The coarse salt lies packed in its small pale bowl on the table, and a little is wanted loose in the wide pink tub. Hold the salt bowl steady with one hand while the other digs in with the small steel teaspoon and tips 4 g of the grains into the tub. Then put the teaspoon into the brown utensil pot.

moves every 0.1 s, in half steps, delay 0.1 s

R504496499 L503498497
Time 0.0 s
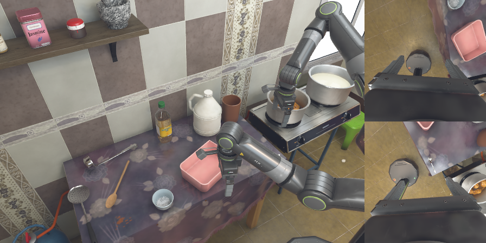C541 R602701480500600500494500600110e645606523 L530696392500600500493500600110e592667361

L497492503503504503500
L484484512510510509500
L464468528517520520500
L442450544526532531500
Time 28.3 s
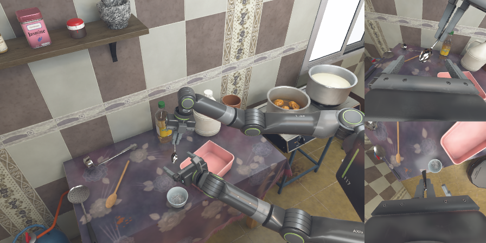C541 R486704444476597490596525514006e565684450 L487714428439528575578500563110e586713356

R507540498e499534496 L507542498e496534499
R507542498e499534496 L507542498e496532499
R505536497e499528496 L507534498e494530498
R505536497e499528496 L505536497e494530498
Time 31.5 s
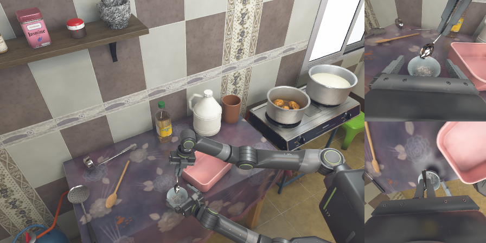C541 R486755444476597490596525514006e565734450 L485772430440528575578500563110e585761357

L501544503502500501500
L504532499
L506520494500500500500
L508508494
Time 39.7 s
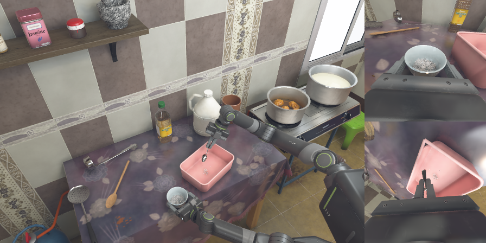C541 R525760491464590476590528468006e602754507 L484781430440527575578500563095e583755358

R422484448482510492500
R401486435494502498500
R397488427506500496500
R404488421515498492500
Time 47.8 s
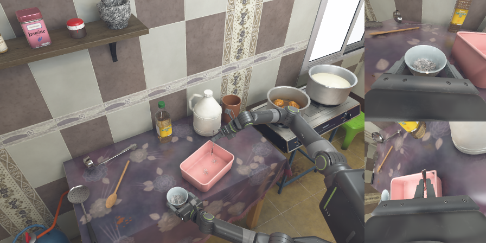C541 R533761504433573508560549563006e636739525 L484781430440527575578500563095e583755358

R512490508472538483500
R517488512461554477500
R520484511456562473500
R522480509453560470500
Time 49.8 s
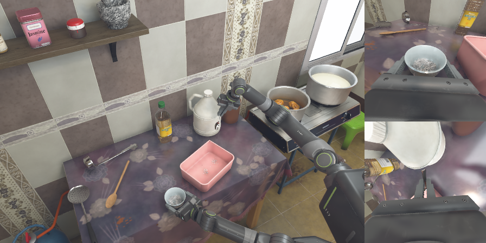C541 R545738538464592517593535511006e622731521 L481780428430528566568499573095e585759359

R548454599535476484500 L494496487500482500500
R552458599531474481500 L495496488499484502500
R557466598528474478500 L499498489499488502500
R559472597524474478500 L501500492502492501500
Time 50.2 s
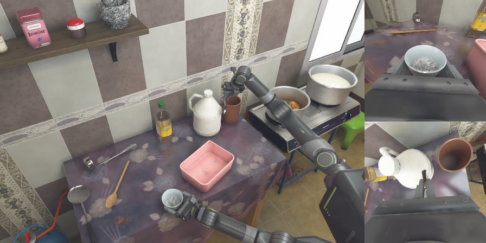C541 R555729560472590532592516536006e623726521 L478780427422528557559500581095e586758361

R559480592517472480500
R557488585512474483500 L508500494
R543494562508482488500 L508498494
R528498536504488493500
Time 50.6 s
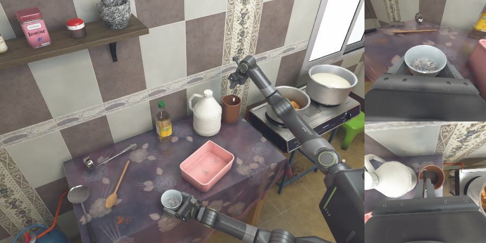C541 R566726579476591535585502553006e622720520 L477781426421527556558500582095e585756361

R514498515
hold
R503498497
hold
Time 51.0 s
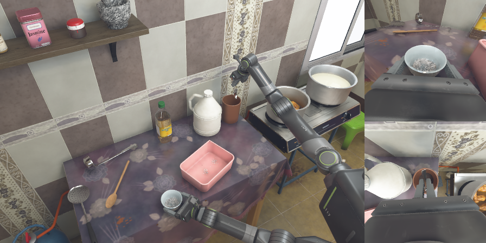C541 R567726581477591535583500556006e621719520 L477781426421527556558500582095e585756361

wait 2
R501508498 L508496496500500500515
R498522499
R496542499502498501500
R498562499
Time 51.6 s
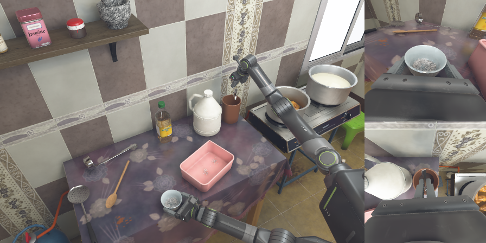C541 R566730582477591535583500556006e624722521 L477781426421527556558500582096e585755361

R501576498499500502500
R503580497
R504582495
R506580496
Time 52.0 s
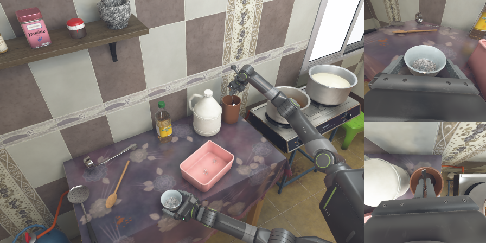C541 R566747582476590536583500556006e636725525 L477781426422527556558500582110e585755361

R505572497
R505562497
R506548496
R506536496
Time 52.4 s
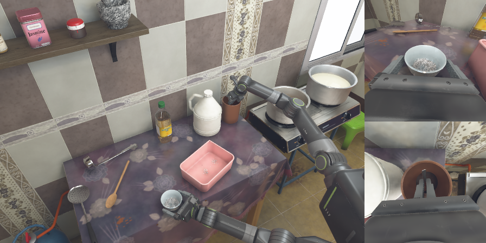C541 R565763582476590535583500556006e641727526 L477781426422527556558500582110e585755361

R506522496
R506514496
hold
hold
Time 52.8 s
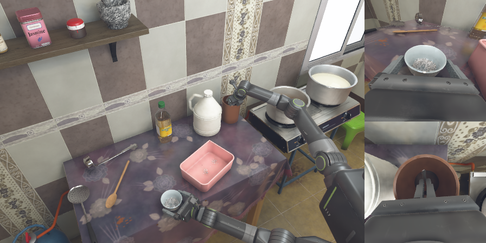C541 R566768582476590535583500556006e642728526 L477781426421527556558500582110e585755361

hold
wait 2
R508496496
hold
hold
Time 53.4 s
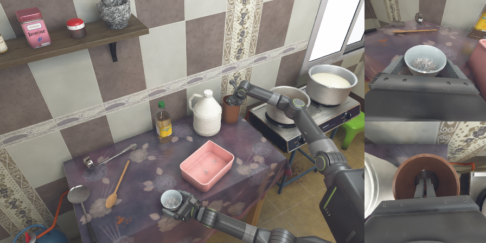C541 R566768582476591535583500556006e642728526 L477781426421527556558500582110e585755361

hold
R505498497500500500518
hold
hold
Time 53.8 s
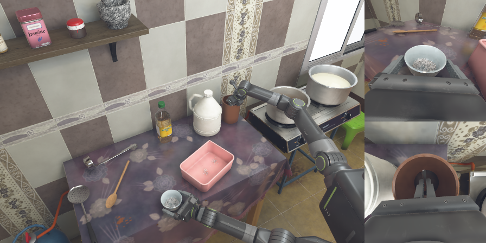C541 R566768582476591535583500556009e642728526 L477781426421527556558500582110e585755361

hold
hold
hold
R506496496 L509494497
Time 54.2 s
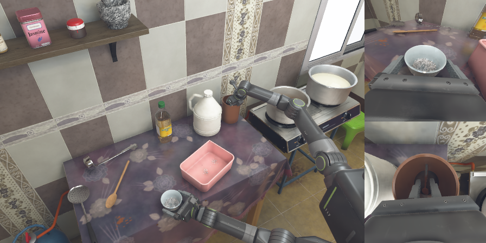C541 R566768582476591535583500556024e642728526 L477781426421527556558500582110e585755361

R506484496 L512488495
R505468497 L515482492
R505444497 L521466486
R506424496 L527454481
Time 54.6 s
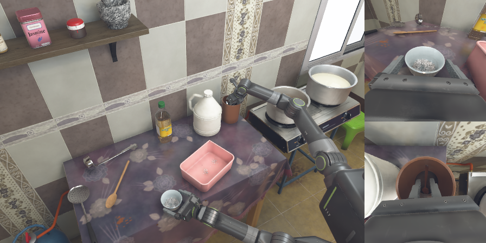C541 R566763582476591535583500556024e642727526 L479779426422528556558500582110e586760360

R508412496 L530450472
R505412497 L532448464
R503416497 L534452454
R503424497502500501540 L535456450
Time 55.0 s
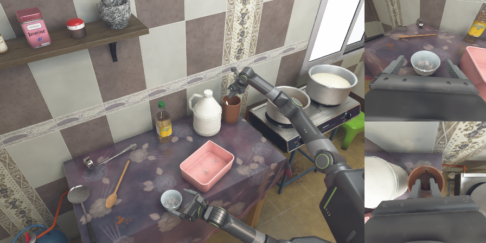C541 R566742582476591535583500556024e632725524 L486767418422528555558499582110e593775358

R504444495502500501540 L528466459
R503466497500500500540 L519476474
R503486499500500500540 L508486488
R503496497502500501533
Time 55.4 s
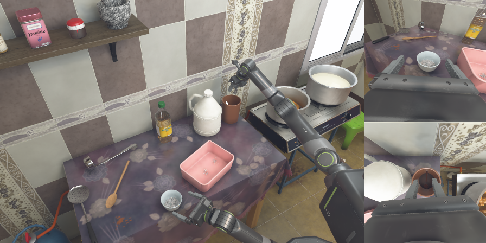C541 R566734582476591534583501556051e626723522 L490762411421528555558500582110e595779357

R505498497 L503496499
hold
hold
hold
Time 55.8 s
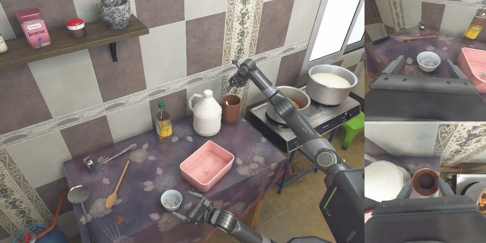C541 R566734582476590535583500556070e627723522 L490762411421527556558500582110e595779357

hold
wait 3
R503500497 L500496500
hold
L501498498
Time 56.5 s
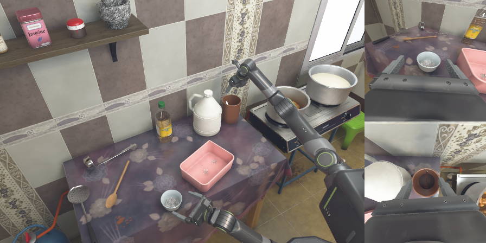C541 R566734582476590535583500556070e627723522 L490762412421527556558500582110e595779357

hold
hold
hold
hold
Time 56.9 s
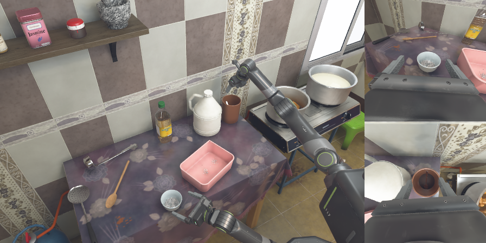C541 R566734582476590535583500556070e627723522 L490762412421527556558500582110e595779357

hold
hold
hold
hold
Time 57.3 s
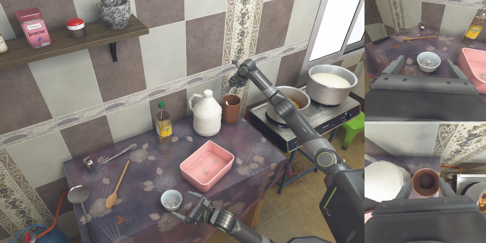C541 R566734582476590535583500556070e627723522 L490762412421527556558500582110e595779357

done
